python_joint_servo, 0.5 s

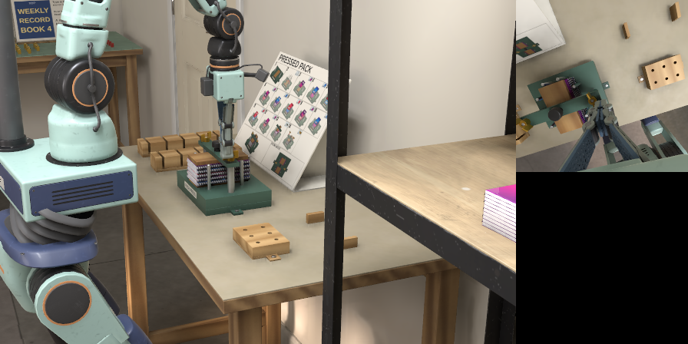R joints -5 9 -2 135 1 36 14, 356 19 147, 1 1 -100, -21 -98 -1, 0. Torso joints 361. Camera -421 -1491 662, 47 82 -32, 87 -49 0
arm.servo_j([-0.089, 0.149, -0.040, 2.352, 0.021, 0.630, 0.241])
arm.gripper.move(0.000)
torso.move(0.361)

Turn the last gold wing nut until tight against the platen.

arm.servo_j([-0.138, 0.222, 0.005, 2.250, 0.007, 0.663, 0.255])
